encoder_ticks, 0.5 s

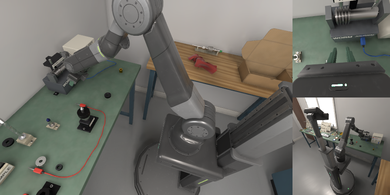R joints 4 46 80 8 21 -11, 711 -96 98, 54 1 -84, 2 -100 0, 29. Torso joints 482. Base. Camera 228 347 662, 10 -64 -76, -96 -27 10
2090,2576,2954,2134,2290,1922,29,482,0,0,2048

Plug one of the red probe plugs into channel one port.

1943,2525,3072,1876,2244,2298,29,482,0,0,2048
